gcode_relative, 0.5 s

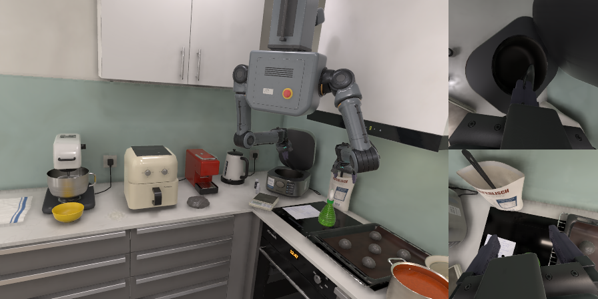R 379 -273 1120, 53 -8 -84, -14 -99 0, 94. L 519 146 1116, 53 -4 -85, 59 -70 40, 4. Base. Camera -1312 -561 1623, 81 53 -25, 57 -82 9

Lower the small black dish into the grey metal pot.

T2 G91 G1 X49.3 Y15.3 Z-66.3 A-2.6 B0.3 C2.7 S0.5
